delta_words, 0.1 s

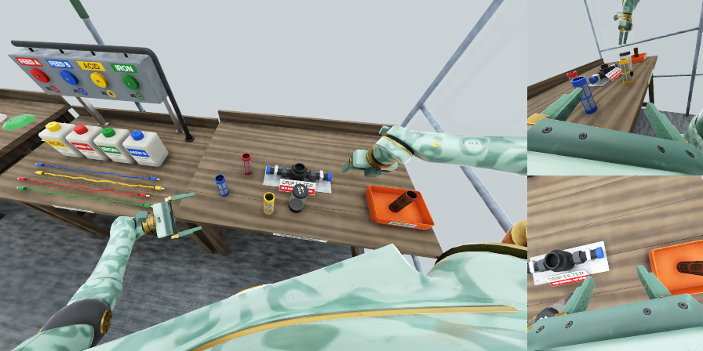R 327 479 384, 5 93 37, 99 0 -13, 76. L -244 573 273, 94 7 33, 27 44 -86, 110. Base. Camera 657, 0 80 60, 100 0 0

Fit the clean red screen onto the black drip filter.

R left 60 up 1 away 15 ccw 5 tipleft 1 L right 0 B500500500
